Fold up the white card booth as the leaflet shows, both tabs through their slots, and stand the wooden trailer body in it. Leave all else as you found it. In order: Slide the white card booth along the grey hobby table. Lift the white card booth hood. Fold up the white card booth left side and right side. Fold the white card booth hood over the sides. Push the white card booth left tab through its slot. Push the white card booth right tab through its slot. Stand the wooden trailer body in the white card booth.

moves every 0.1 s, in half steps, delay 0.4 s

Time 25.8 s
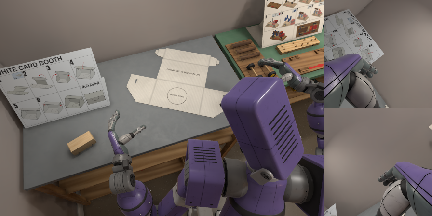C561 R602678396401514495492476597096t515488623i521606624m504606625r487607622e672726322 L464679344550507587587501450096t515512623i521394624m504394625r487393622e489741261

R500458500e501456497 L500458500e495452484
R500460500e501458497 L500460500e496454486
R501460502e499458498 L500460500e496454486
R501458502e499456498 L501458502e495452484
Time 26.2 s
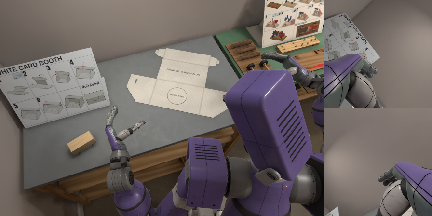C561 R602668396401514495492476597096t515488623i521606624m504606625r487607622e672717321 L464669343549506587587501450096t515512623i521394624m504394625r487393622e488731258

R500460500e500456496 L501460502e495450484
R500470500e498462492 L500468500e503456485
R501482502498500501500e498472492 L500480500498500501500e507464484
R499496503e499488494 Le505478485
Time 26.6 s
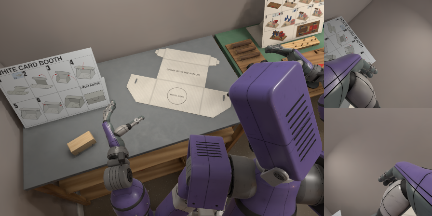C561 R602659397401514495492476597096t515488623i521606624m504606625r487607622e671707321 L464660344549506587587501450096t515512623i521394624m504394625r487393622e487720254

hold
hold
hold
hold
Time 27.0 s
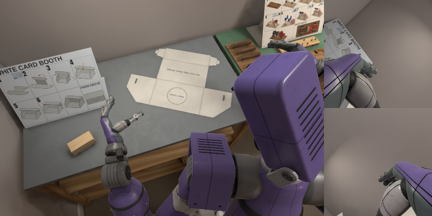C561 R602655397401513495492476597096t515488623i521606624m504606625r487607622e671701320 L464656344550507587587501450096t515512623i521394624m504394625r487393622e488713251

B500500501
B499501509
B497503523
B494505537
B492506550
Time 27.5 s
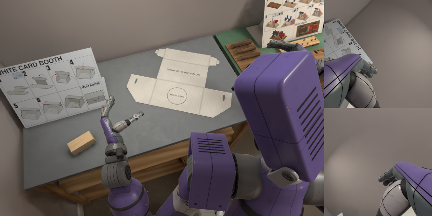C561 R602655397401513495492476597096t515488623i521606624m504606625r487607622e671701320 L464656344550507587587501450096t515512623i521394624m504394625r487393622e488713251

B491507562
B491508567
B490508571
R500500500 B489508572
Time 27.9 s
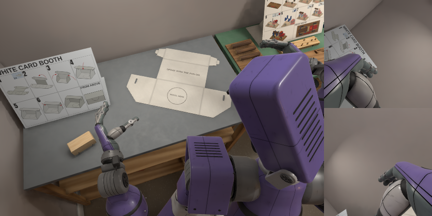C561 R590655398402513487484477596096t515488623i521606624m504606625r487607622e663701328 L457656333542507590591501458096t515512623i521394624m504394625r487393622e488713240

B490508567
B491507561
B493506551
B495505539
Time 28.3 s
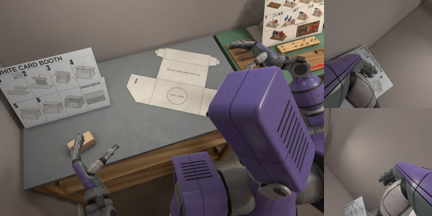C561 R559655395407513467464477590096t515488623i521606624m504606625r487607622e645701342 L442656304523507597597501477096t515512623i521394624m504394625r487393622e492713219

B497503525
B498501510
hold
hold
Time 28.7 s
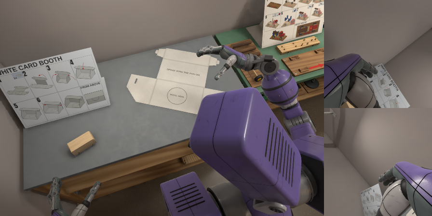C561 R534655387414514451449476583096t515488623i521606624m504606625r487607622e629701349 L434656277505507600600501494096t515512623i521394624m504394625r487393622e498713204

hold
hold
hold
hold
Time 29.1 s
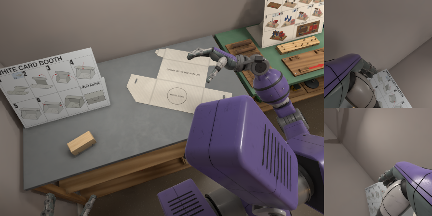C561 R530655385415513448447476581096t515488623i521606624m504606625r487607622e627701350 L434656273503507600600501497096t515512623i521394624m504394625r487393622e499713202

R513506495479496515500 L501500506503508505500
R524510490456492528500 L501498513507518508500
R530512492447490533500 L502500515507522512500
R535512496447492536500 L505502516506520515500
R538514501446494534500 L506504515505518516500
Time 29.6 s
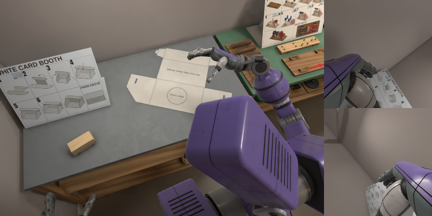C561 R530655385415513449447476581096t515488623i521606624m504606625r487607622e627701350 L434656273503507600600501497096t515512623i521394624m504394625r487393622e499713202

R538514506447494533500 L507508517500518516500
R542514513446496531500 L508512518499518519500
R544518521444498530500 L508514518499516519500
R546522524444498530500 L510518517499514519500
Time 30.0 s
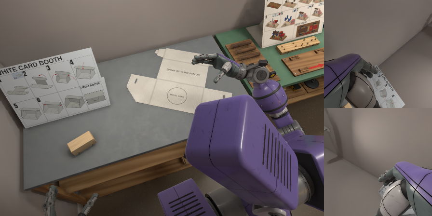C561 R536656383420475446445494584096t515488623i521606624m504606625r487607622e627712340 L435656276516504599598510483096t515512623i521394624m504394625r487393622e496716207

R545522522445500532500 L511520519498514520500
R546522524444500530500 L510522522499514522500
R542524524445498529500 L510524522499512522500
R539526524445496529500 L511526523497510523500
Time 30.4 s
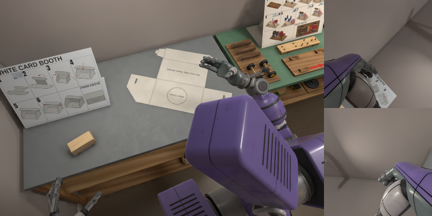C561 R547659388433434466442518579096t515488623i521606624m504606625r487607622e627721325 L437659280529507595592525470096t515512623i521394624m504394625r487393622e493719213

R537528525444496530500 L511528523496512521500
R534526522445496529500 L512528525496512521500
R528526521444494530500 L513530527497510523500
R523522516446494531500 L513530530497508523500
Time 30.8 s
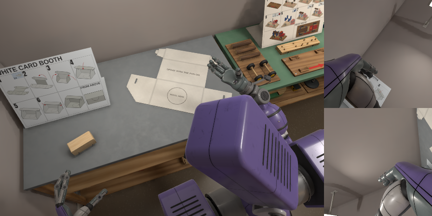C561 R558663394451413498435535567096t515488623i521606624m504606625r487607622e630724316 L440664285537514592583539461096t515512623i521394624m504394625r487393622e492722218

R521522516447494533500 L514530531497510523500
R515518514447492533500 L516530532497510523500
R510514510448490535500 L516528532495510524500
R507510508449490536500 L517528534495510524500
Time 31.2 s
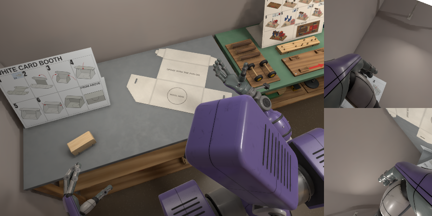C561 R565668400468410530425543550096t515488623i521606624m504606625r487607622e635723312 L442670289541521589574549454096t515512623i521394624m504394625r487393622e492724222

R501508506451488535500 L516528535496510521500
R497504502452488537500 L517526537496510521500
R496500500451490540500 L519522537494510522500
R494496497452490542500 L520522539494510522500
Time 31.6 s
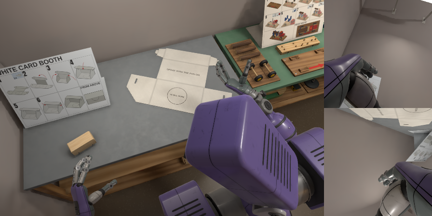C561 R569673405488426566410537525096t515488623i521606624m504606625r487607622e643719312 L446678297543532584559561447096t515512623i521394624m504394625r487393622e492726227

R493492495454490541500e492500514 L520520539494510522500
R493492495454492541500 L520518539494512522500
R494490494454492541500 L520516539493512520500
R496492493455494542500 L521514541493510520500
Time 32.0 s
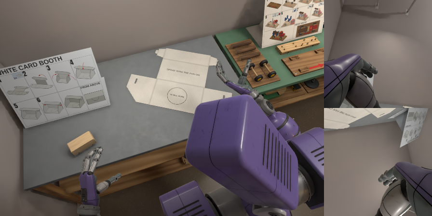C561 R569674406500453588401515507096t515488623i521606624m504606625r487607622e645717315 L450684305543542580544567440096t515512623i521394624m504394625r487393622e491727230

R497492495455496542500 L521510541491510521500
R499496494452496542500 L519508540491510521500e473494518
R500500493451496540500 L518508538490508522500e472494519
R502504492450496538500 L519506537490508522500
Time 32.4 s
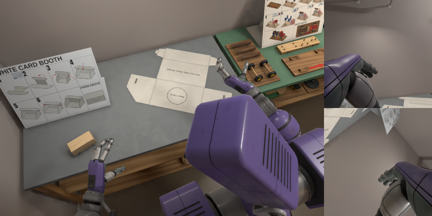C561 R568674405503483599401489501096t515488623i521606624m504606625r487607622e642717317 L454688313543551574529570435096t515512623i521394624m504394625r487393622e488727232

R505510493447498536500 L519504537490508522500
R508516491445498532500 L516500535489506520500
R510522490445496529500 L512498532489504520500
R512528484444494528500 L512498532490504522500
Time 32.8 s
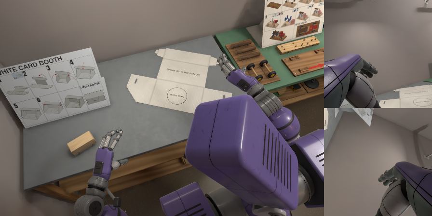C561 R567675403498524597410458509096t515488623i521606624m504606625r487607622e635719322 L459691322538564566511568428096t515512623i521394624m504394625r487393622e481725236

R513532479442492524500e503492510 L512498532490504522500
R514532473441488523500 L508496530490502522500
R518530467443482521500 L505494525490500522500
R521526456446478522500 L504492523490498522500
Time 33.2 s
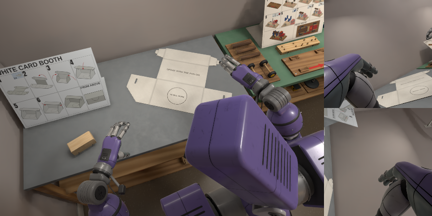C561 R569681400486559579421445527096t515488623i521606624m504606625r487607622e634718325 L462691330530575559497562422096t515512623i521394624m504394625r487393622e472721239

R520518451450476522500 L504494523491498521500
R511506468470484513500 L501496513495500512500
R503502489489494504500 L500498504499500505500
hold
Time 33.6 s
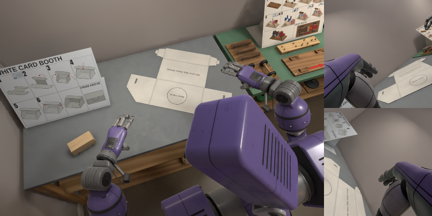C561 R571688392467583546426448543096t515488623i521606624m504606625r487607622e638716325 L463691336517584552486554417096t515512623i521394624m504394625r487393622e463716243

hold
hold
Lt517491502i501493497m500497500
Lt548461497i502480490m500484497r499493498
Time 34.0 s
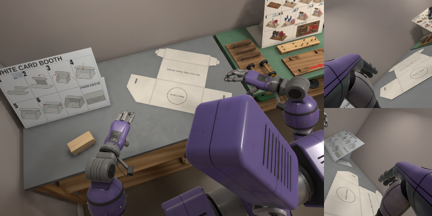C561 R573690386457587526426450545096t515488623i521606624m504606625r487607622e640716324 L463690338510587549482550415096t515512623i521394624m504394625r487393622e461714244

Lt559431479i504471482m500471491r498479491
Lt537412459i505469476m500463482r497474486
Lt498421456i504481482m500471481r496473481
Lt481451471i502491490m501485488
Lt483480489i500497497m501494494r499494495
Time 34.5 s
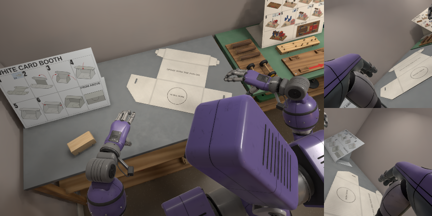C561 R573690386457587526426450545096t515488623i521606624m504606625r487607622e640716324 L463690338510587549483550415093t550491624i522382619m504383624r487389620e461714244

Lt494498501i496508508m500506505r500502502
Lt495512509i491538524m499542521r501523515
Lt488526512i491572527m500590507r504573513
Lt477538507i494574515m502594468r506594477
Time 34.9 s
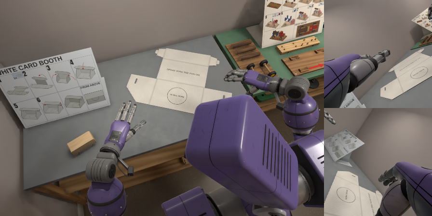C561 R573690386457587526426450545096t515488623i521606624m504606625r487607622e640716324 L463690338510587549483550415032t564401577i527360601m504349605r483358601e461714244

Lt468544495i500555500m502560450r506571450
Li501526496r503527454
Lt484518497
Lt496504498i500503499m500501497r500500494
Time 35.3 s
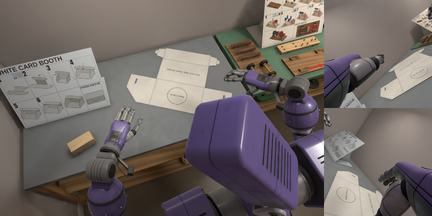C561 R573690386457587526426450545096t515488623i521606624m504606625r487607622e640716324 L463690338510587549483550415000t551417588i517412628m504419622r486411620e461714244

Lt497502498i500503499
Rt517509502i501507497m500503500r500501500
Rt548539497i502520490m500516497r499508497 Li500503499r500500499
Rt559569479i504529482m500529491r498521491 Li500501500
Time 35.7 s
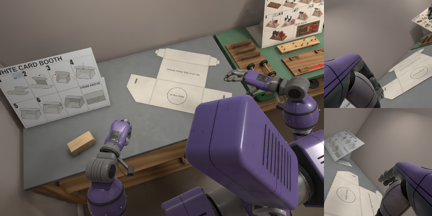C561 R573690386457587526426450545096t515488623i521606624m504606625r487607622e640716324 L463690338510586549483550415000t523454583i517450625m506456575r490460568e461714244

Rt537588459i505531476m500537482r497526486
Rt498579456i504519482m500529481r496526482 Li500499501
Rt481549471i502509490m501514489r497516486
Rt483520489i500503497m501506494r498506495
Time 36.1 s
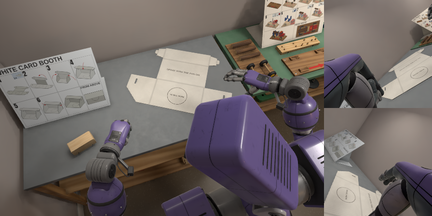C561 R573690386457587526426450545093t550509624i522618619m504617624r487612620e640716324 L463690338510587549483550415000t521455580i517453624m506457575r490460566e461714244

Rt494502501i496492508m500494505r500499501
Rt495489508i491462524m499457521r501476516
Rt488474512i491428527m500410506r504426513
Rt477462508i494426515m502406468r507406477
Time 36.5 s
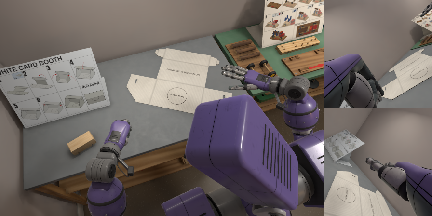C561 R573690386457587526426450545032t564599577i527640601m504650605r483641601e640716324 L463690338510586549483550415000t521456580i518453624m506457575r490460566e461714244

Rt467455495i500445500m502441450r506430450
Rt474468493i501474496r504473454
Rt485484495
Rt497496498i500497499m500499496r500500494
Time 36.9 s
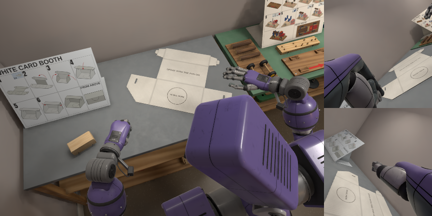C561 R573690386457587526426450545000t555589586i518604624m504603625r484610619e640716324 L463690338510587549483550415000t521456580i518453624m506457575r490460566e461714244

R499504505500502500500t498497498i500498500 L503504505
R489520532498514501500e478512501 L523520531500508500500
R479538559498528501500t498498499r500500499e461522504 L541536559502514499500
R472546572498536501500e452524505 L551546572502516499500
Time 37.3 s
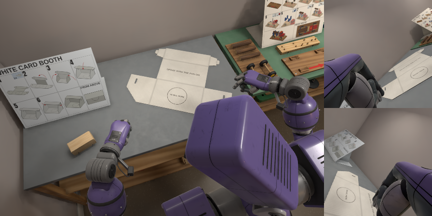C561 R573690386457587526426450545000t523547582i517550625m506544576r490540568e640716324 L463690338510587549483550415000t521456580i518453624m506457575r490460566e461714244

R472546574499538503500e446524506 L553546571502516499500
R470546575499540503500e437524507 L554546573502518499500
R471546573499538503500e430522506 L552546574502516499500
R470546575499538503500 L553546576502516499500
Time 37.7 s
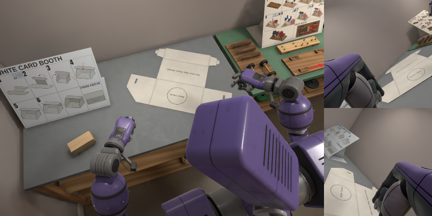C561 R570696395461587531433450555000t521544580i517548625m506543574r490540566e633719325 L469695346513586549477550417000t521456580i518454624m506457575r490460566e463716251

R472546574498538501500 L554546573502516499500e532512560
R471546573500538500500 L553544571503516501500e534510559
R471546573501538502500 L553544571503516501500e531506558
R470546575499540503500e436494521 L554546573502518499500e532502560
